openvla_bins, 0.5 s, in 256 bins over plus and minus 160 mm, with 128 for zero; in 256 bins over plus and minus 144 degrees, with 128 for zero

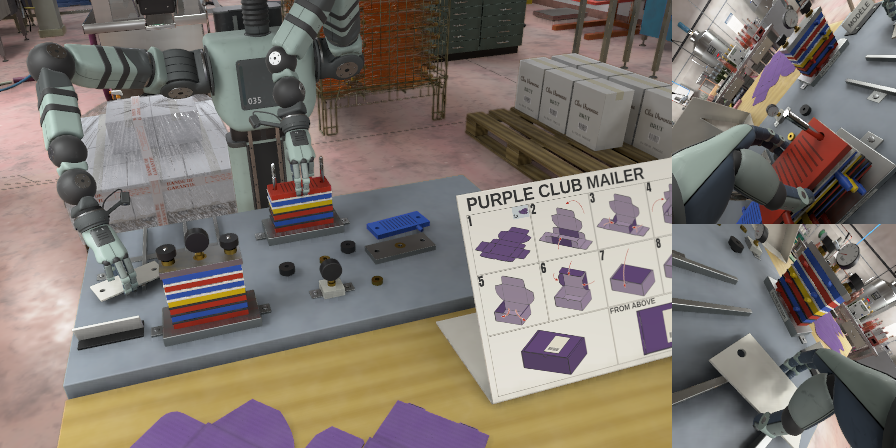R -421 112 1115, 5 87 49, 63 36 -69, 57, tips 13 5 104, 20 75 105, 5 75 105, -8 34 51. L -82 -87 1238, 3 87 49, -28 -47 84, 53, tips 12 -6 105, 20 -72 105, 6 -72 105, -8 -36 47. Base. Camera 648, -4 -87 -49

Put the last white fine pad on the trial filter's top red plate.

132 101 116 128 128 128 135 128 128 128 128 128 128 128 128 128 128 128 127 128 128 128 128 128 128 175 128 136 128 128 124 128 128 124 128 128 128 128 128 128 128
